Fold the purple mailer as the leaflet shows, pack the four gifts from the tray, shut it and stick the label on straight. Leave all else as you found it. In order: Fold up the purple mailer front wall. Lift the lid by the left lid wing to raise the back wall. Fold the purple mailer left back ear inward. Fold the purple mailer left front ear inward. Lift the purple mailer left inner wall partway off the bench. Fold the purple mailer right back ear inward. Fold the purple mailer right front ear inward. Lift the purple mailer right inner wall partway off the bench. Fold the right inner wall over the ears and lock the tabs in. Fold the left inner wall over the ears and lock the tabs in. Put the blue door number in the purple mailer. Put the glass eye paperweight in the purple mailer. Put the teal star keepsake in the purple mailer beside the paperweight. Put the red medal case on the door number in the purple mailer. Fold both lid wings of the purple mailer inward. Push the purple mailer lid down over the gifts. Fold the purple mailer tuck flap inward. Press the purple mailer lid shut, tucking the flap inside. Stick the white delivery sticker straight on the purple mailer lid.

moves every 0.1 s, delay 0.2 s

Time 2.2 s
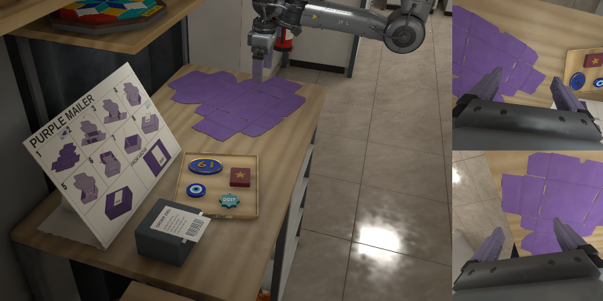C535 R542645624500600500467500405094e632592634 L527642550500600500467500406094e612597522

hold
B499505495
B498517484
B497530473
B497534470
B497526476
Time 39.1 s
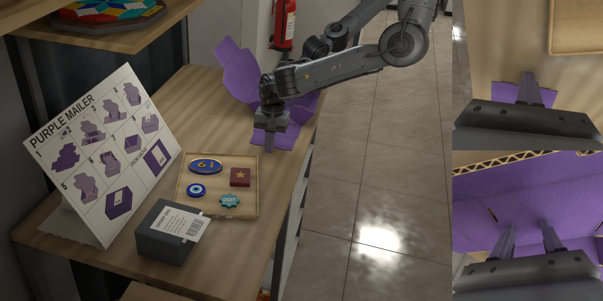C535 R556690596468594510471500404050e643594629 L533691521499600498404500529000e599592486

L505495511509500497500
L505489510513501496500
L505486512515501495500e507504512
L506482513513501496500
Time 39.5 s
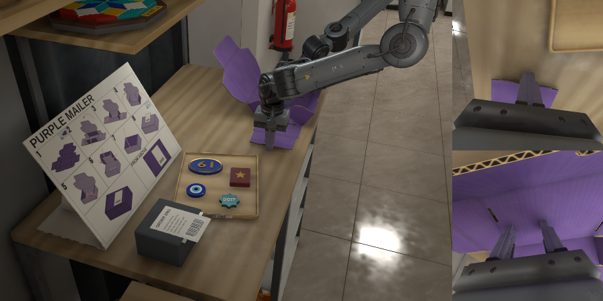C535 R556690596468594510471500404050e643594630 L534689523501600504404500529000e600592487

L506478514508500498500
L506475516504500501500
L506474517501500504500
L507473520500499508500
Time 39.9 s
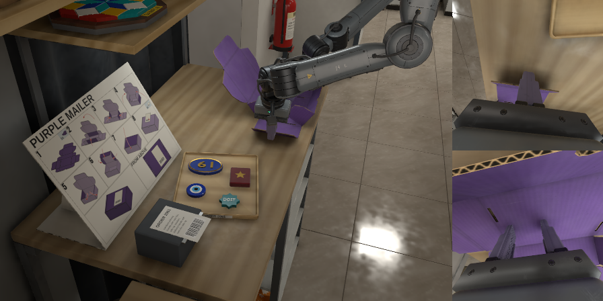C535 R556690596468594510471500404050e643594629 L535680527505598518404499529000e603594491

L509472524499499512500
L510474529498499513500
L511477532498499511500
L512481535499499509500
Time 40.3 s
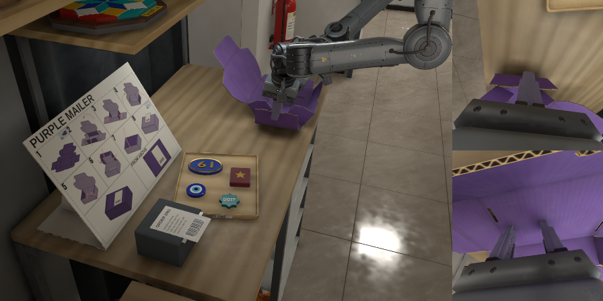C535 R556690596468594510471500404050e643594629 L538668536491598517405486528000e614593490

L513486537499500507500
L513491537499500505500
L512495535
L508498521
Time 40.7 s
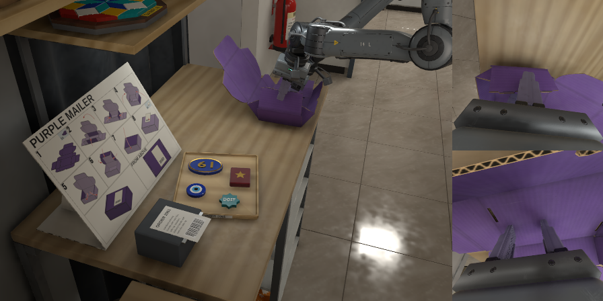C535 R556690596468594510471500404050e643594629 L543661552478597514407475528000e616591481

L503500506
hold
hold
L494496480501500501500e514497495
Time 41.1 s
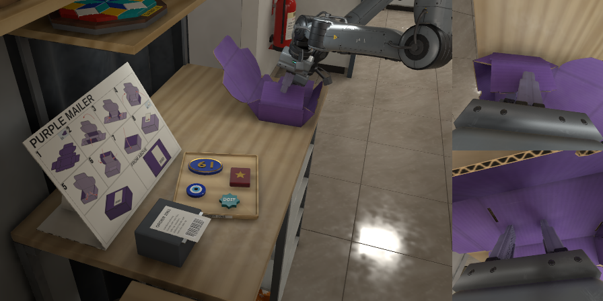C535 R556690596468594510471500404050e643594629 L546660560477596514407474528000e610591481

L488492461
L487489453499499501500
L488487461
L498489493498500501500
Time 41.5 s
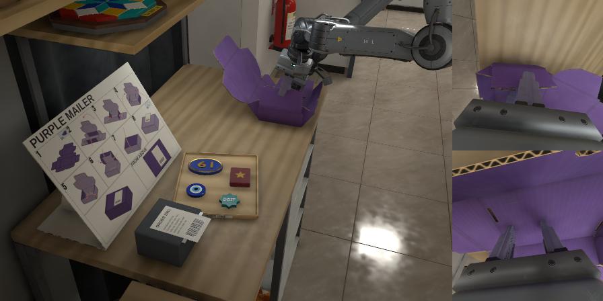C535 R556690596468594510471500404050e643594629 L542658549476596514408473527000e616590479

R501508503500500500510 L508491528497500501500
R501493511498500495500 L512493543496499501500
R501476523496500491500 L514497544496499501540
R502475536492499491500 L514508543498500499540
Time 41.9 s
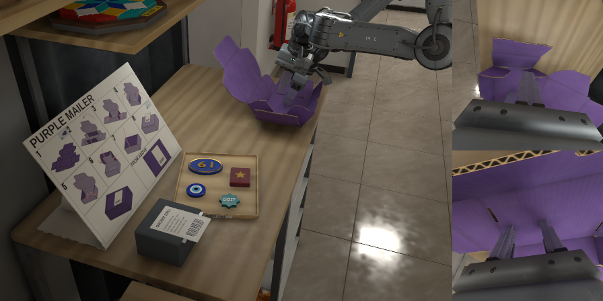C535 R556689597469595509471500404050e643594629 L543653550474596511408472527000e617589478

R507488545489498492500 L513520539499500497540
R510496550488498492500 L512531532498500495540
R509498551488499492500 L507539524498500493540
R506499549488499493500 L503544513498500491540
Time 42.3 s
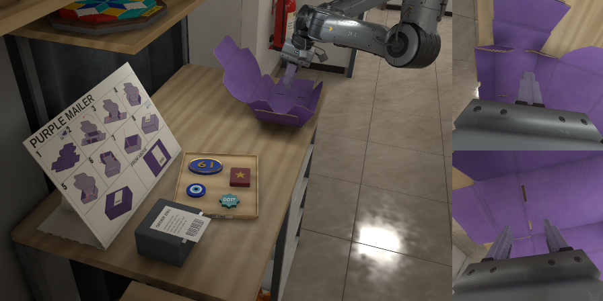C535 R558681614482598496472492404060e649595632 L548658568477597507407476528000e603591484

R502502548489499493500 L502547505497500489540
R488505544493500496500 L501548501496500488535
R472508538497500498500 L500545500497500489500
R462509527 L500531499498500493500
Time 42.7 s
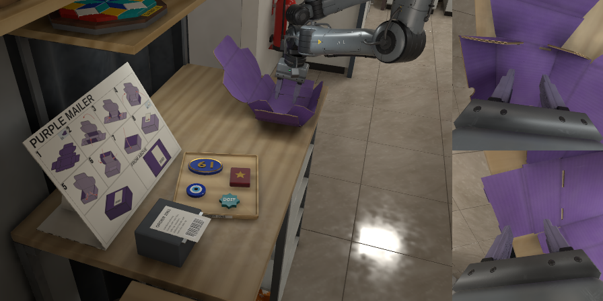C535 R559682635493598479472478407060e643594632 L550678573492600502405491529056e601595499

R456508517 L500518499
R461508498 L499512499
R469506483e450468493 L500512499
R483505482501500500500e470479490 L502511498
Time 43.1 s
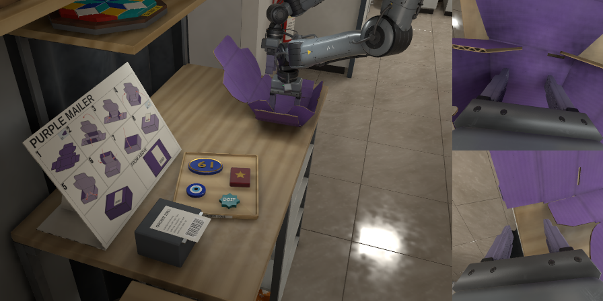C535 R539685644494597478472477407060e613579642 L549691574500600500404500529069e597595509

L502511498
hold
hold
hold
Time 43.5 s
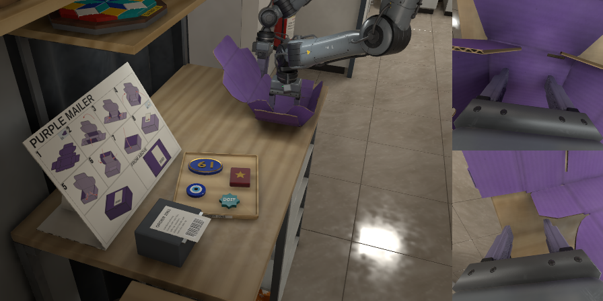C535 R535686640494597478472477407060e605573639 L549691574500600500404500529070e596595509

hold
hold
R501500501
hold
R501501501
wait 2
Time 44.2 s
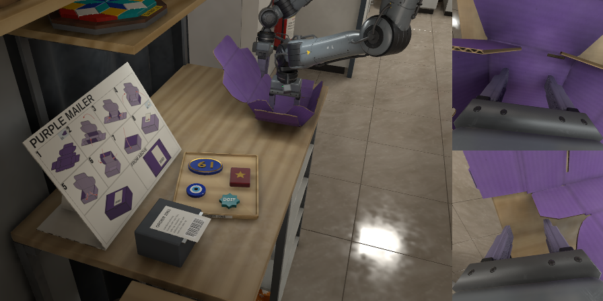C535 R535687640494597479472478407060e605574639 L549691574500600500404500529070e596595509

R509500502501501502500e523517506
R520500499501501504500e546532509
R531502494501500504500
R531501492501500506500
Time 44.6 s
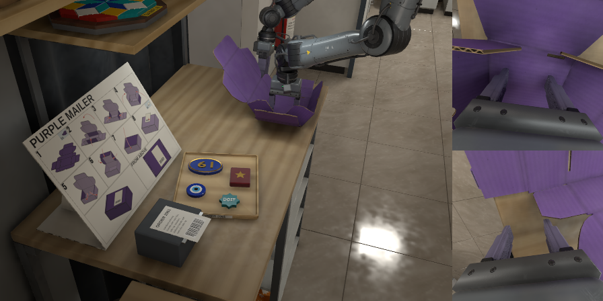C535 R537686641491598480471478407060e608576640 L549691574500600500404500529070e597595509

R533503491502501508500
R528503488504501512500
R521502482505501514500
R515501474506502512500
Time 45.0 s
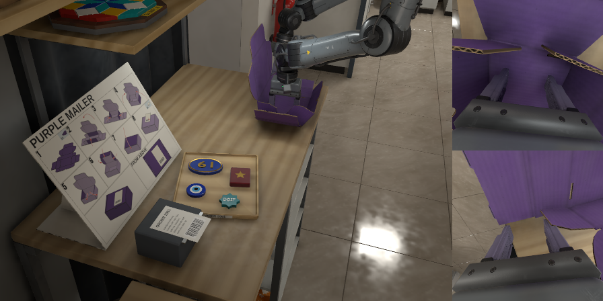C535 R550686637480596483473477406060e634590641 L549691574500600500404500529070e597595509

R511502468507502508500
R508504465508501504500
R504507466510502500500
R497510471512503498500
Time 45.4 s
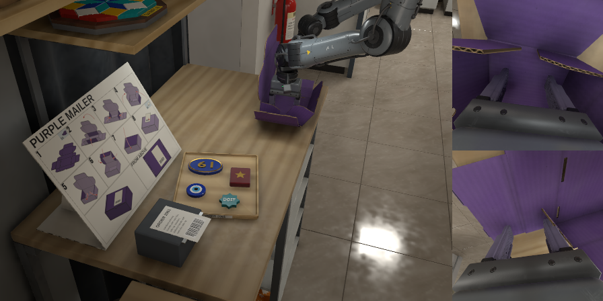C535 R556686626465593491474481405060e655594639 L549691574500600500404500529070e596595509

R486506475511502499500
R477503481508501499500
R475502486505501499500
R485500493
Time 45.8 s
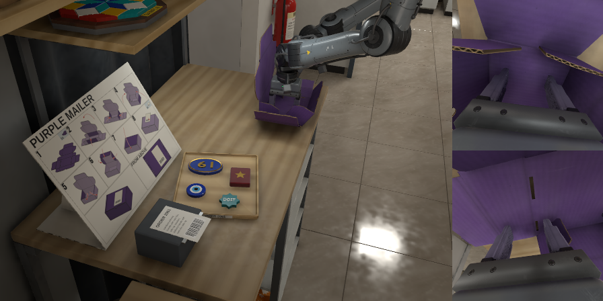C535 R553689614466594505471495404060e651595633 L549691574500600500404500529070e596595509

R500494499
R513477503
R521462504
R528460506499500499500
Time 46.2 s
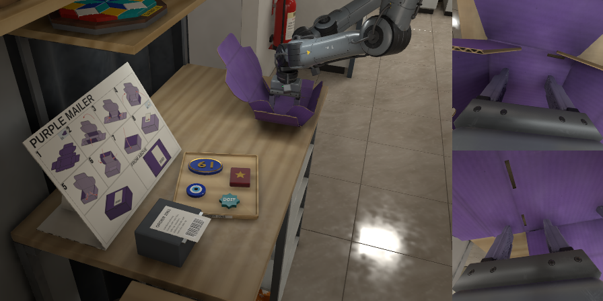C535 R549684611467594509471498404060e646595631 L549691574500600500404500529070e596595509

R534467506499500498500
R543481508498499496500
R550493510497499495500
R553499511496500494500
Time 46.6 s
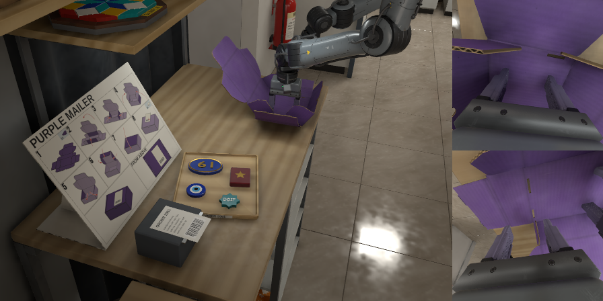C535 R561671613469595507471498404060e660595637 L549691574500600500404500529070e596595509

R552500511496500494500
R552501510496500494500
R547509510497500495500
R532527507498500497500
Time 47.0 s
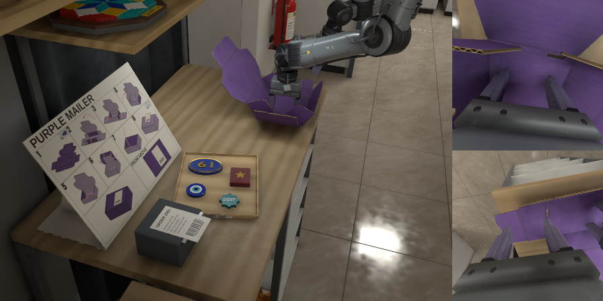C535 R584670618477597501471494404060e680593636 L549691574500600500404500529070e596595509

R514538505499500498500
R494534507
R478523510
R470513511
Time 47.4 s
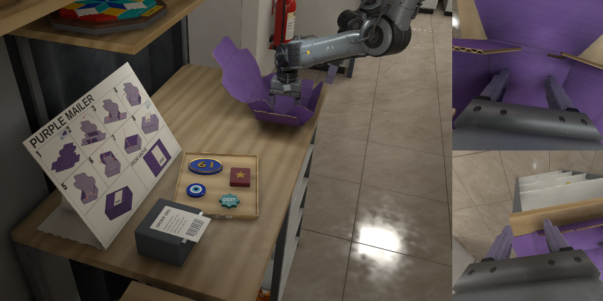C535 R595682621481598498471493405060e689590634 L549691574500600500404500529070e596595509

R467507508500500499500
R469510498500500496500
R470509488500500493500
R468500484500500493500
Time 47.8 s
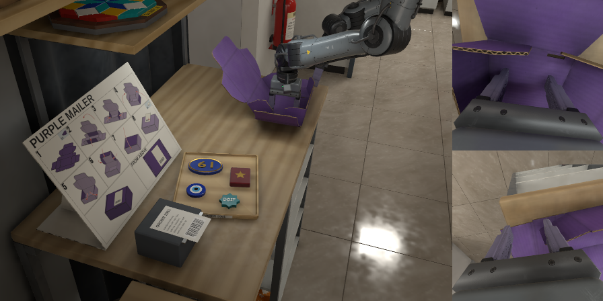C535 R581687623483598496472491404060e672595631 L549691574500600500404500529070e596595509

R473500482500500492500
R483502477501500491500
R494503472502500491500
R506503469
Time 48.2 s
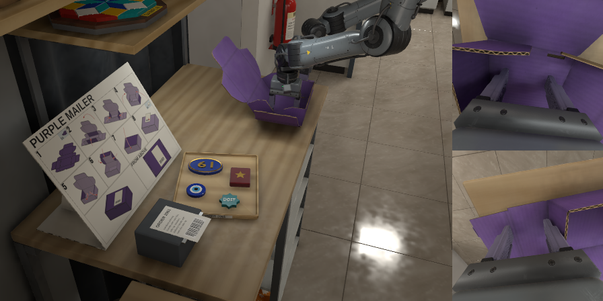C535 R570688616493600496471494404059e658596627 L549691574500600500404500529070e596595509

R513502473501500498500
R511502485
R502494497
R499473505
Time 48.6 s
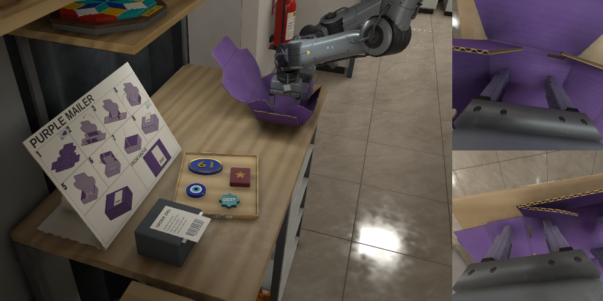C535 R572689604500600498471498404060e652596623 L549691574500600500404500529070e596595509

R498457510500499500460
R497457515501496501460
R497466518501490501460
R498480521503480502500
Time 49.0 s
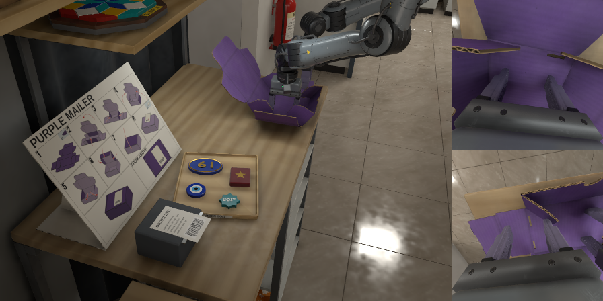C535 R571674608499600499474498404060e658596624 L549691574500600500404500529070e596595509

R499493523504472503500
R499499524504469503460
R498500524504469503465
R499500524504470503500
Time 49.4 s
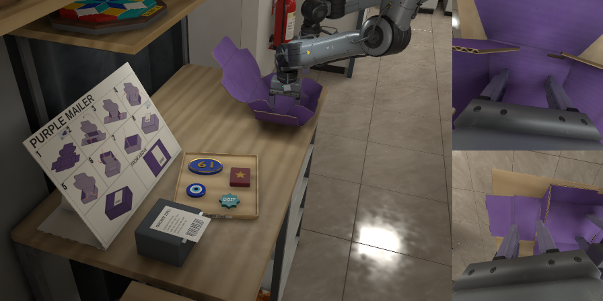C535 R570668616495600502506502400027e660596629 L549691574500600500404500529070e596595509

R500502525503470503500e501496525
R501505526503470502500
R502507528502470500500
R505512531501470496500
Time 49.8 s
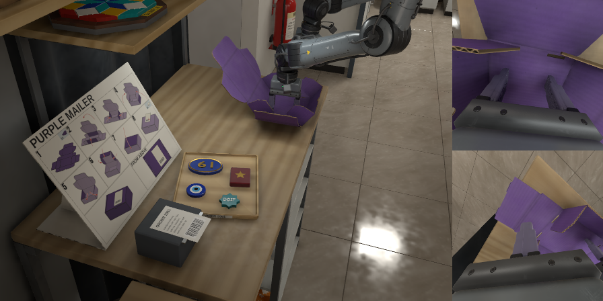C535 R569669628489599504555510417000e660594642 L549691574500600500404500529070e596595509

R506515535501470493500
R506518536501470492500
R506523532500473493500
R505532523500481495500
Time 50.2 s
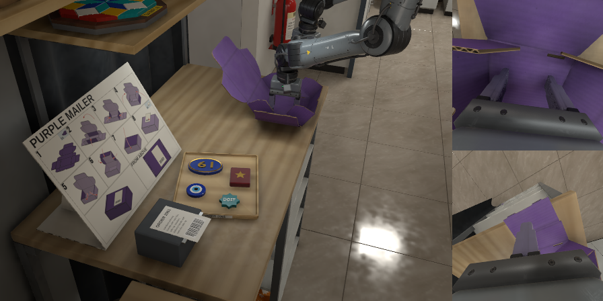C535 R571675641494600502584506447000e655592648 L549691574500600500404500529070e596595509

R504533514500489497500
R502519507500495499500
hold
hold
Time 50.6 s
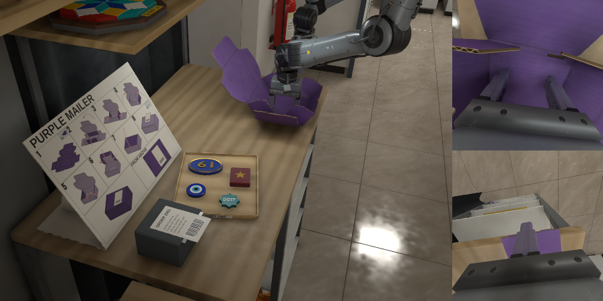C535 R573688650501600501596500471000e645588656 L549691574500600500404500529070e596595509

R501501500
hold
R501502500
R501506499
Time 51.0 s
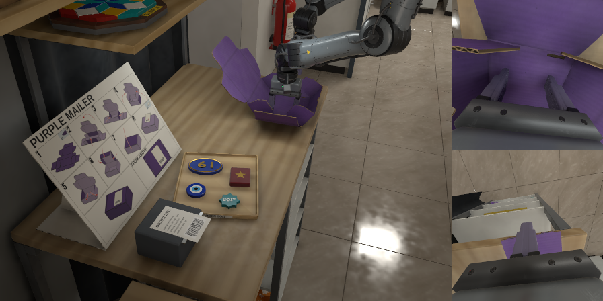C535 R573688650501600501596500471000e645588656 L549691574500600500404500529070e596595509

R500511498
R500511498
R500509498
R499505495
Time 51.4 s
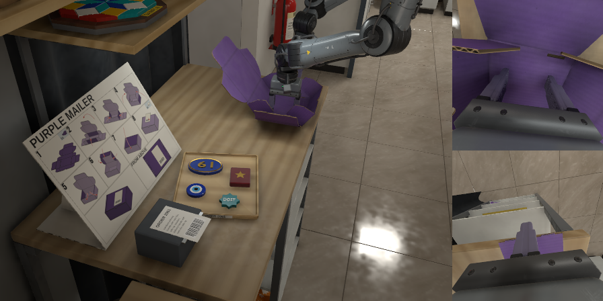C535 R573691649501600501596500471000e644588655 L549691574500600500404500529070e596595509

R498501492
R498500492
R498498492499500500500
R498494492495500502500
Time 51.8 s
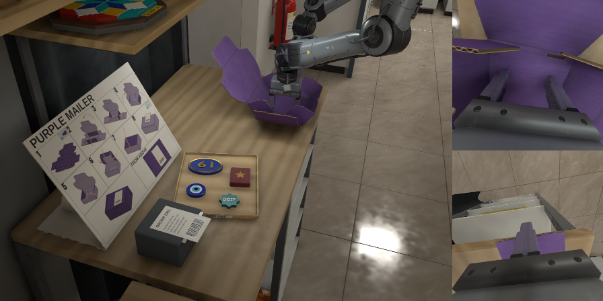C535 R572693647501600502596500470000e643588654 L549691574500600500404500529070e596595509

R498489492491499503500
R498486492487499504500
R498484491485500505500
R497480489489500504500
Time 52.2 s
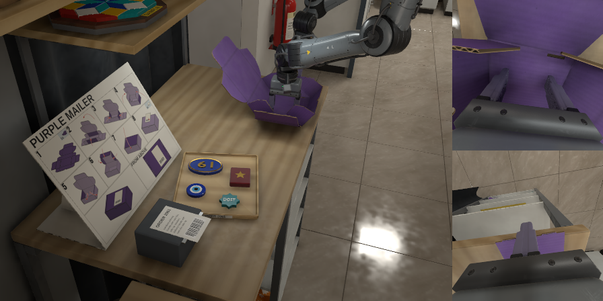C535 R572689647499600494596500471000e644588655 L549691574500600500404500529070e596595509

R497477488494500503500
R496474485499500503500
R495473482503500505500
R493473477506500507500
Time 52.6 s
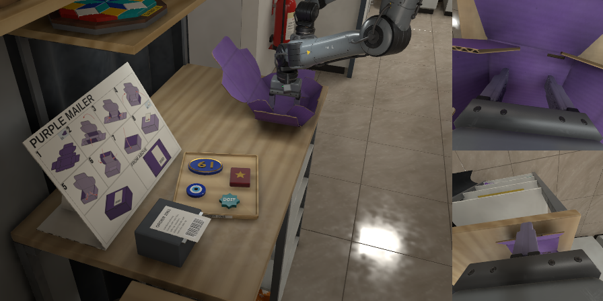C535 R571678643493598482595502470000e649589656 L549691574500600500404500529070e596595509

R492473474508501509500
R491474471508501509500
R491478468507501508500
R490482464506501507500
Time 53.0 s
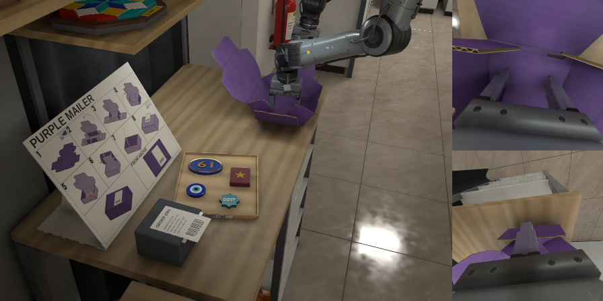C535 R567667632481598494594517470000e657590654 L549691574500600500404500529070e596595509

R490487462505501505500
R489492462
R489496467501500501500
R494499481
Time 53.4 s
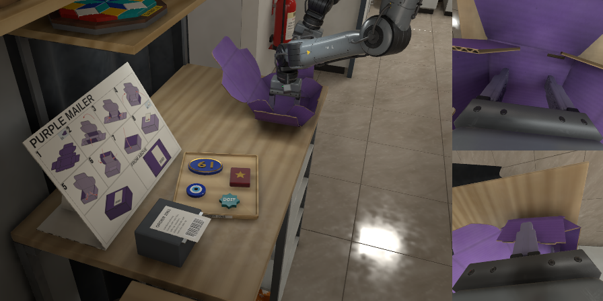C535 R563661617474596501592526471000e657591653 L549691574500600500404500529070e596595509

hold
hold
hold
R508499521
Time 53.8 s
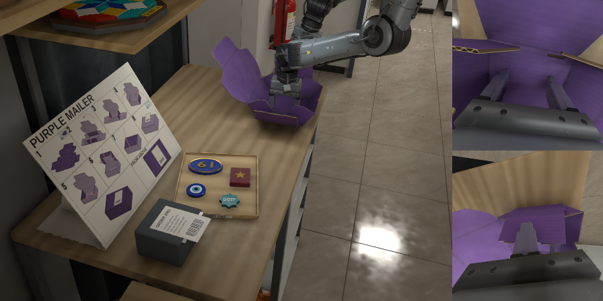C535 R561660610473596501592526471000e652591650 L549691574500600500404500529070e596595509

R514498541500501501540
R516498547498502502540
R514498541495504502540 L502508498500500501500
R512499531492513502540 L502491499501501504500
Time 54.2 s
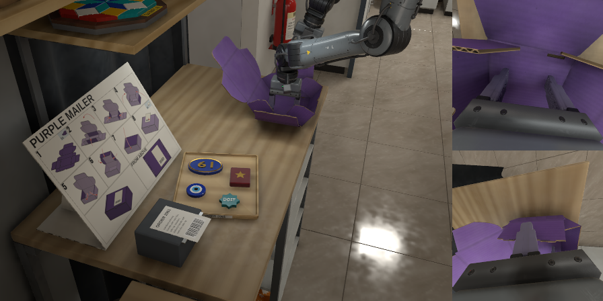C535 R564660622472596501591527470000e657590654 L549691574500600500404500529070e596595509

R509501521490523501540 L502470500502501507500
R507502515489526500540 L500455499503500509500
R505502515489527501530e516504481 L498453498503500508524
R505503516489527501500 L494462487501500502500
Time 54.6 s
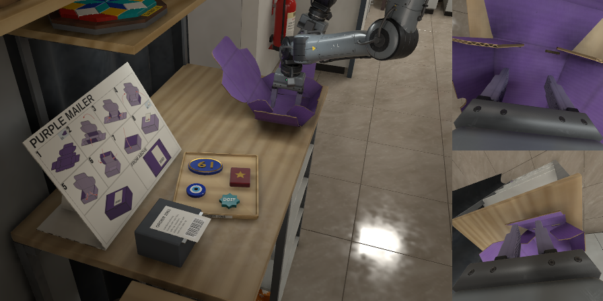C535 R569659634470595496580523445037e667589656 L550682574493600502405493529070e599595504

R505504515489527500500 L489474474498500496500
R502503514489526501500 L486490468497500492500
R501504512489526501500 L488503469497500491500
R500505512488526501500 L495506480498500494500
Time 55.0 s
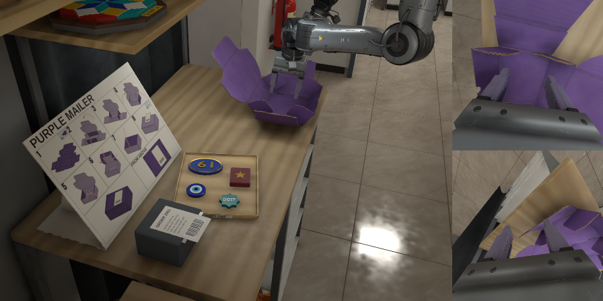C535 R571660641466594493550511414060e674591647 L546667566493600502405493529076e606595498

R499505510487526502500
R498506509487526502500
R497507508487526502500
R496508507487525502500 L499500500
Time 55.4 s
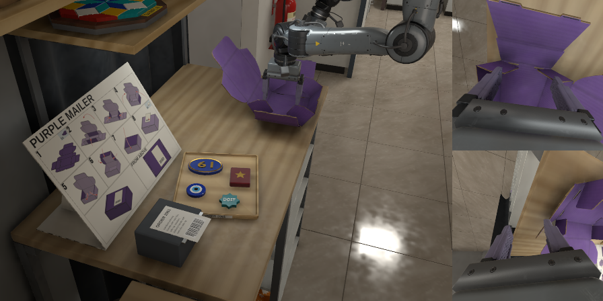C535 R571662646461591489512494401060e675593639 L544669559500600500404500529094e610596503

R496511505487522503500
R496526500488513506500
R496537496490503510500
R497525496494499508500
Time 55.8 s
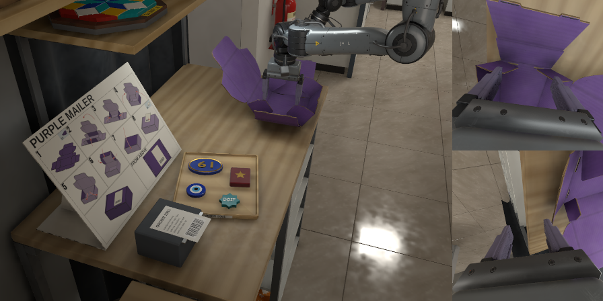C535 R569667649453587486478473406060e674595630 L544669559500600500404500529094e610596503

R499508499
hold
hold
hold
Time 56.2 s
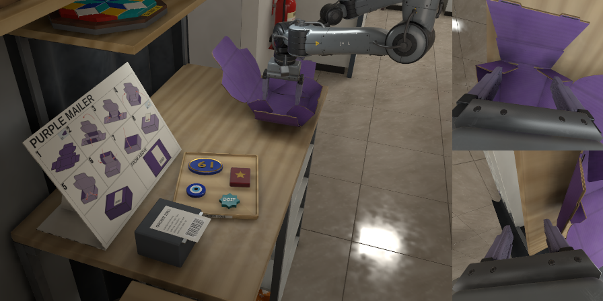C535 R568676647445581479481464409060e671595630 L544669559500600500404500529094e610596503

hold
hold
R499500499
L500500501
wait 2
L500501500
L500504500
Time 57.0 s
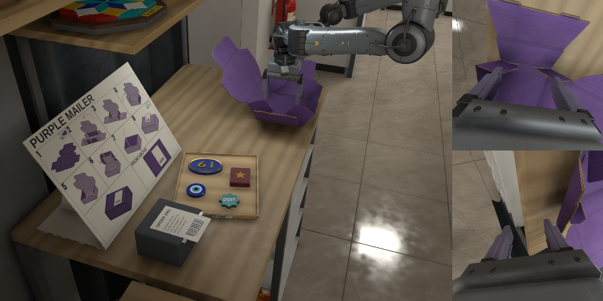C535 R568676647446581479481464409060e671595630 L544669560500600500404500529094e610596503

L501511500
L502512500500500500497
L504510499
R501501501 L506511499499500498491
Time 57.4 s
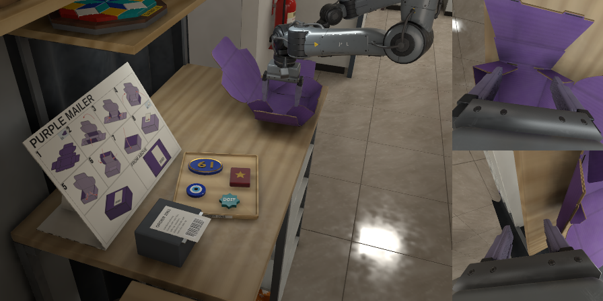C535 R568676647445581479481464409060e671595630 L544671560499600500404499529093e609596503

L506510499
L506509499500501498490
L506510499
L504509499500500498491
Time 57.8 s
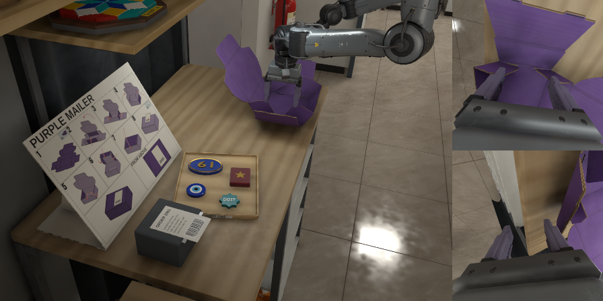C535 R567676647445581479481464409060e671595630 L545672560498600500404498529076e608595501

L504510500
L504508500500500499491
L504510500
L503508500500500500491
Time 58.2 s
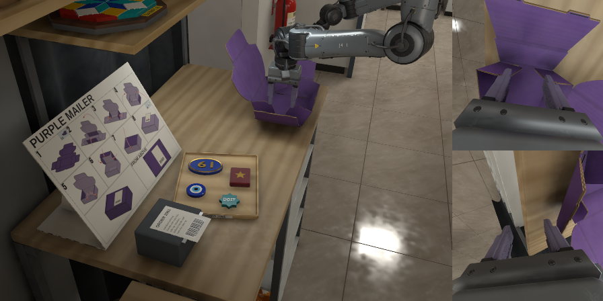C535 R568676647445581479481464409060e671595630 L545673560500600500404500529054e608595502

L504509500
L504508500500500499492
L504509501
L503508501500501500492
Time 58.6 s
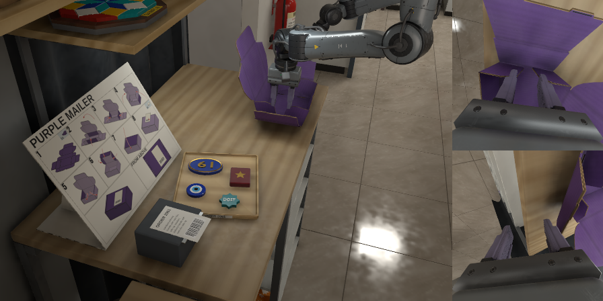C535 R567676647445581479481464409060e671595630 L545674560499600500404499529034e608595501

L503510501
L503509500500500499493
L503510500
L503508501500500500496
